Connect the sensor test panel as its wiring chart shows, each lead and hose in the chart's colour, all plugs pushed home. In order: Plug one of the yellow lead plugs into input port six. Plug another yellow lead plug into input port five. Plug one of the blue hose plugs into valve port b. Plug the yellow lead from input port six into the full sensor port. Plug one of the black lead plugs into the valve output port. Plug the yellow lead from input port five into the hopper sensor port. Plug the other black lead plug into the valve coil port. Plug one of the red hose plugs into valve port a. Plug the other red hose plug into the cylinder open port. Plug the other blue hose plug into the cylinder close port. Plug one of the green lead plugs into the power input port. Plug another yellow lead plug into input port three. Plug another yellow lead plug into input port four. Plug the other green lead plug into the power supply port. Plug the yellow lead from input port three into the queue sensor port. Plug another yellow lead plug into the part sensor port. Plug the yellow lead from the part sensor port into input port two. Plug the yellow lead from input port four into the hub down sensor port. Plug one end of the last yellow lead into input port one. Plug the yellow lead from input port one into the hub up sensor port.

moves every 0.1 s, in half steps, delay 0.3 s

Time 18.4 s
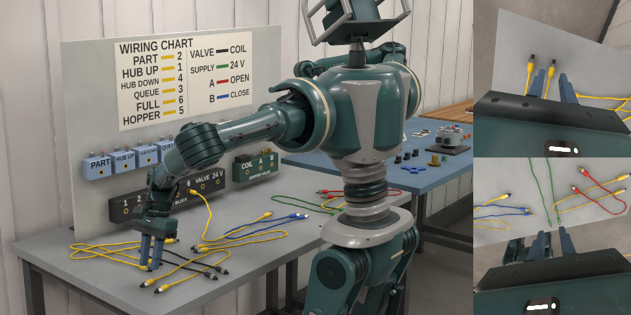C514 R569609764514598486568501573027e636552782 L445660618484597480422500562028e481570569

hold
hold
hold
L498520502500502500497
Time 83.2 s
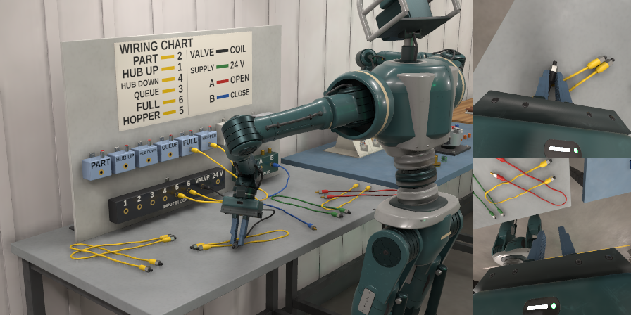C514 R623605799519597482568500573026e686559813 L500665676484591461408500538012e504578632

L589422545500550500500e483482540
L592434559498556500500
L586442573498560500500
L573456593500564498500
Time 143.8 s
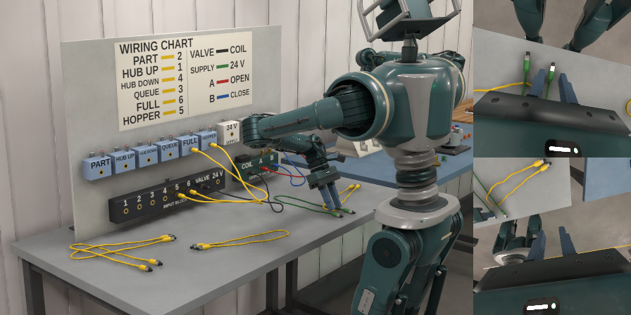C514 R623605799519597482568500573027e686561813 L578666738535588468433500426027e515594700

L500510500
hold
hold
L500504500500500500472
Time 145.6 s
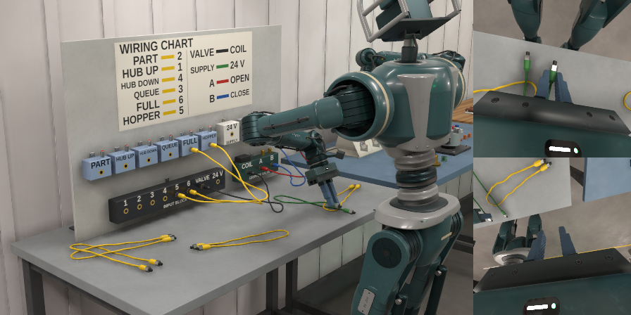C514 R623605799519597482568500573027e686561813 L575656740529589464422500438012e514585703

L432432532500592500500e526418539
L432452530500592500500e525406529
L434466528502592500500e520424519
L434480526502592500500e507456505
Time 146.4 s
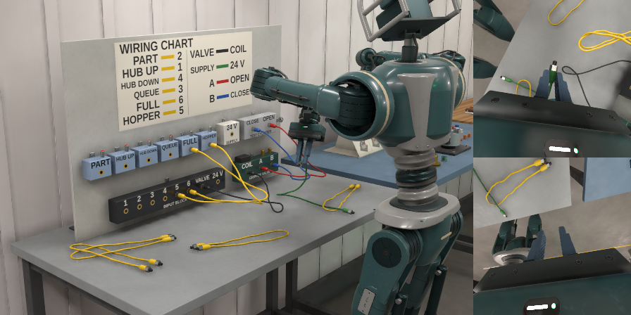C514 R623604799519597482568500573027e686560813 L548630752473588462419500558012e521559714

L436510529502592500500
L429512534502592498500e460498447
L423514541500590498500
L407518553500580500500
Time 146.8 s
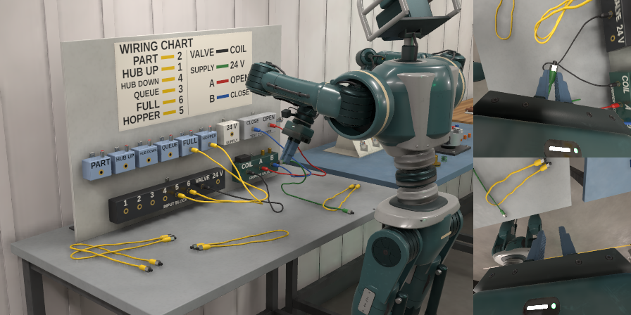C514 R623605799519597482568500573027e686560813 L534631758455588487473500596012e516555707

L392520564502568502500
L387526567500548500500
L390532561500532500500
L423542519502530500500
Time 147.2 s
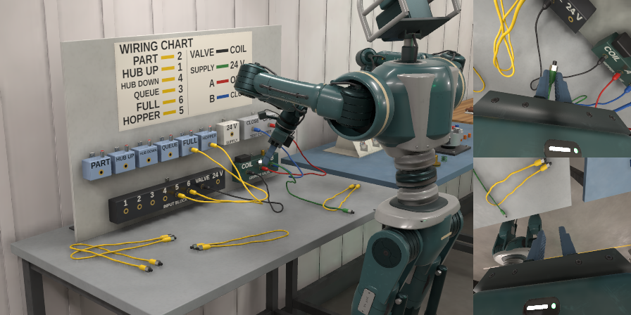C514 R623605799519597482568500573027e686560813 L517634768456588515533500594012e509557697

L463552473502534502500
L484560462502530500500
L486560478500520500500
L477552503500510500500
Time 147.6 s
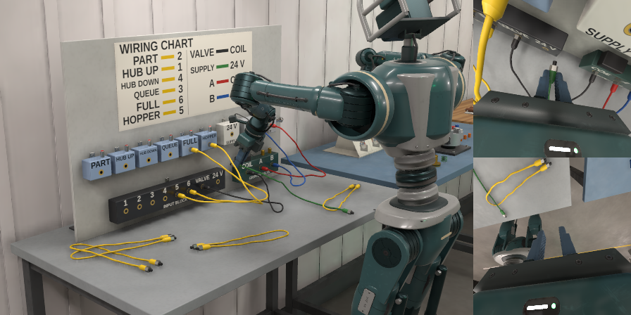C514 R623605799519597482568501573027e686560813 L498641776461588527557500582012e505563692

L471536521
L480518518
R500500500
hold
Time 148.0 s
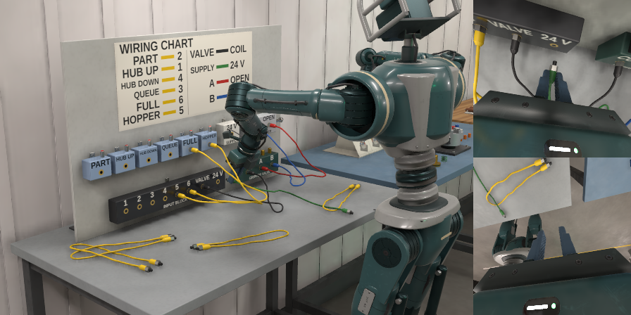C514 R623605799519597482568500573027e686560813 L493653773465588532567500574012e505570690

hold
hold
hold
hold
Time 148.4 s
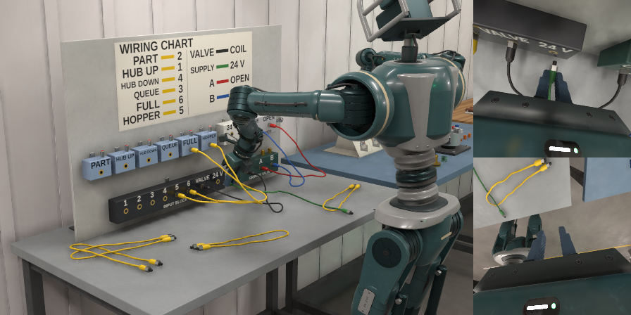C514 R623605799519597482568500573027e686560813 L492654774464588532567500574012e505570691

hold
hold
hold
hold
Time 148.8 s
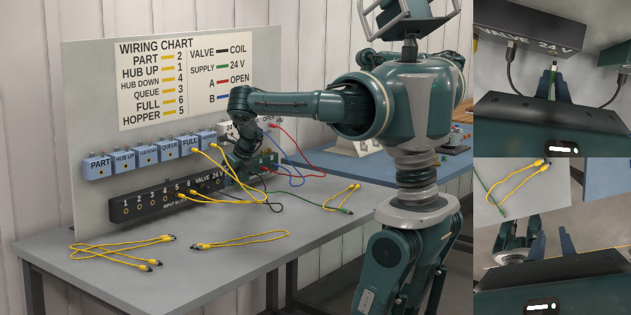C514 R623605799519597482568500573027e686560813 L492654774464588532567500574012e505570691

hold
hold
L490500503500502500500
L479500504
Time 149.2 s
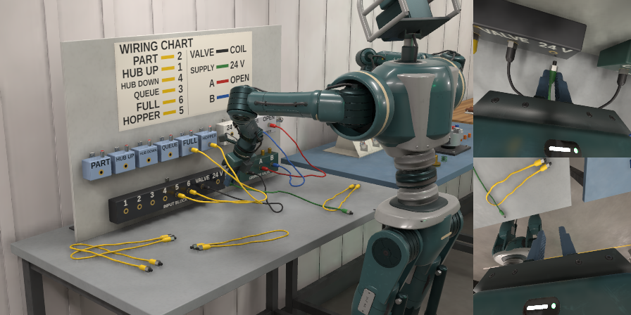C514 R623605799519597482568500573027e686560813 L492654774464588532567500574012e505570691

L481500506500502498500
L487500507
L491500507
L491500507
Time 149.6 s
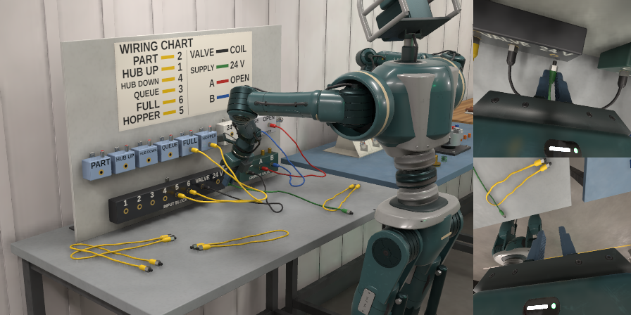C514 R623605799519597482568500573027e686560813 L489654775465588533568500574012e505571691

L495500505500502500500
hold
L498500504
hold
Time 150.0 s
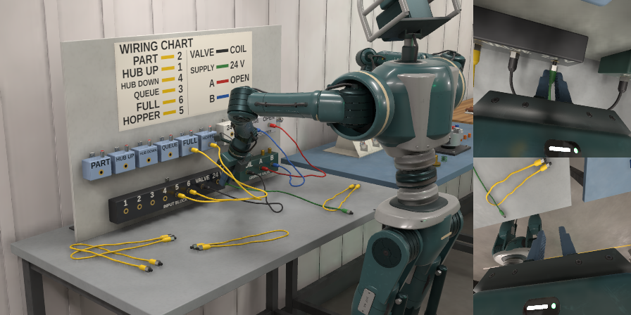C514 R623605799519597482568500573027e686560813 L488654776465588532568500573012e505571692

L497500506
L493500507
L489500511
L486500514
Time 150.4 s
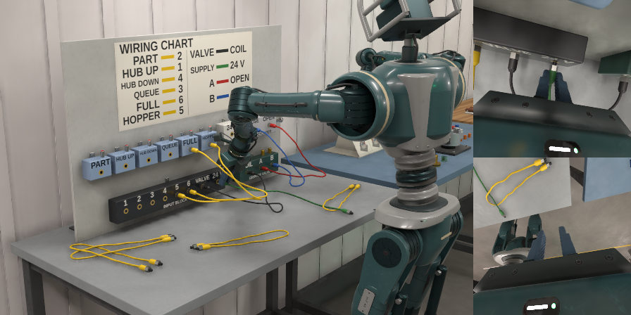C514 R623605799519597482568500573027e686560813 L487654776465588532568500573012e505571692

L484500516
hold
L491500511
L500500504
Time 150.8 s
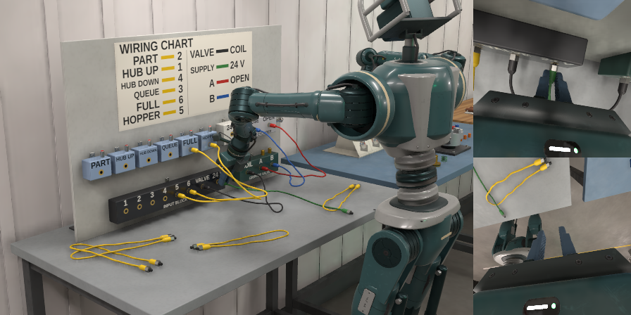C514 R623605798519597482568500573027e686560813 L487654777465588532568500573012e506572693

L504500498
L506500497
hold
hold
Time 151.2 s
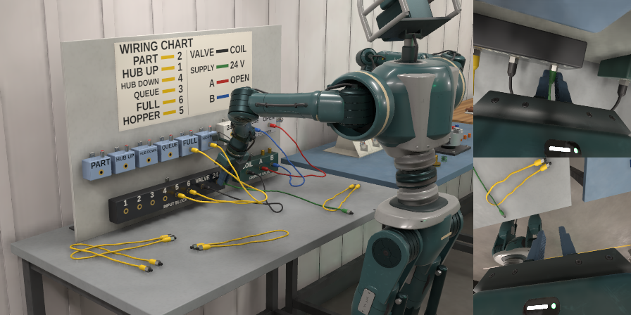C514 R623605799519597482568500573027e686560813 L486654777465588532568500573012e506571692

hold
L506500499500500500512
hold
hold
hold
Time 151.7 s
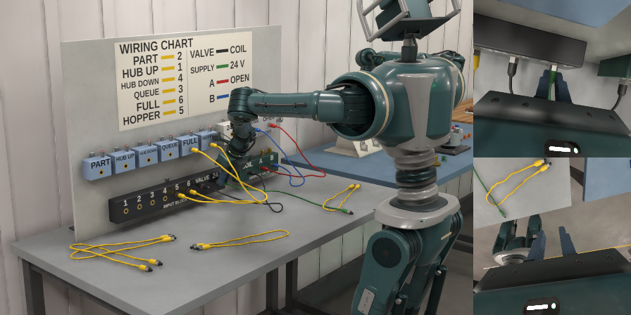C514 R623605799519597482568500573027e686560813 L486654777465588533568500573012e506571692

L500496496
L514476486
Re500500500 L529452473498496498504e489456476
L552432456498488498500
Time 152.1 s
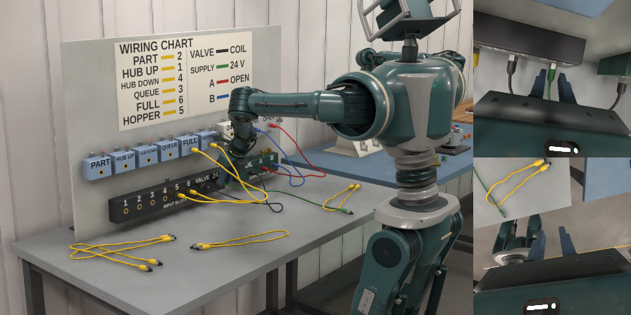C514 R623605799519597482568500573027e686560813 L487654777465588533568500573024e505571692

L572420440496478498500
L585420432495466495500
L591424426495456491500
L594434425495450491500
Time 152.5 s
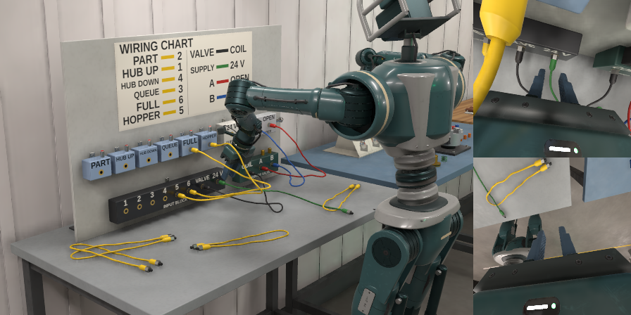C514 R623605799519597482568500573027e686560813 L495643770464588530564500577028e503561685

L598446421495444489500e510458503
L602472422495432487500
L604504424496422483500
L590552440496418481500
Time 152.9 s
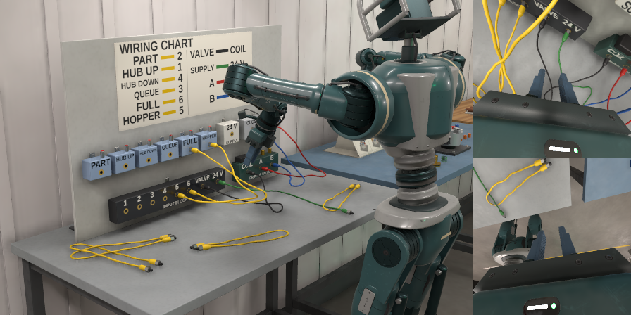C514 R623605799519597482568500573027e686560813 L514628754462591516537499593028e503551683

L569586458498422484500
L551586474501436488500
L536562484503456492500
L519532490501476494500
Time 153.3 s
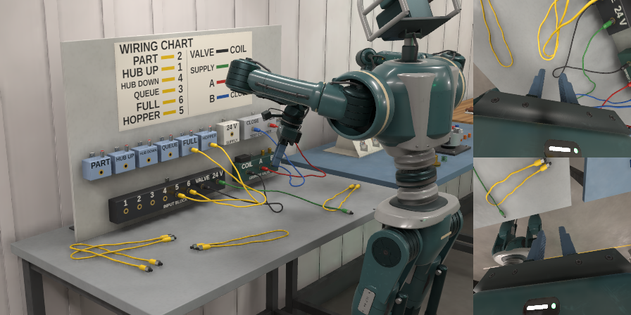C514 R623605799519597482568500573027e686560813 L533633740469595495483499599028e505556689

L506512497
hold
hold
L500500500
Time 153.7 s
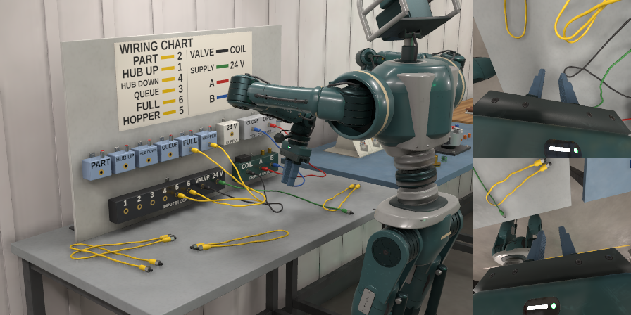C514 R623605799519597482568500573027e686560813 L539644736477597488456500590028e505563691

hold
hold
hold
B500502500
